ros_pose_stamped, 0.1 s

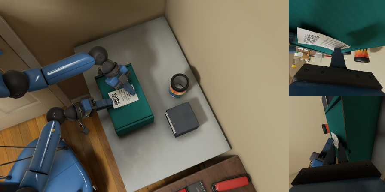R 557 -11 134, 90 -22 -37, -36 9 -93, 12. L 665 -26 128, 20 -68 -70, 96 28 0, 0. Base. Camera 467 -377 1301, 19 25 -95, 81 -59 0
right_pose: {position: {x: 0.5569, y: -0.0105, z: 0.1339}, orientation: {x: -0.513, y: 0.651, z: -0.439, w: 0.347}}
right_gripper: {position: 0.0125}
left_pose: {position: {x: 0.6649, y: -0.0262, z: 0.1280}, orientation: {x: 0.555, y: 0.738, z: -0.229, w: 0.309}}
left_gripper: {position: 0.0000}
base: {forward: 0.0000, left: 0.0000, turn_left: 0.000}

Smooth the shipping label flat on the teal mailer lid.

right_pose: {position: {x: 0.5361, y: -0.0137, z: 0.1466}, orientation: {x: -0.513, y: 0.652, z: -0.439, w: 0.346}}
left_pose: {position: {x: 0.6629, y: -0.0259, z: 0.1237}, orientation: {x: 0.555, y: 0.740, z: -0.228, w: 0.305}}
base: {forward: 0.0001, left: 0.0002, turn_left: 0.000}
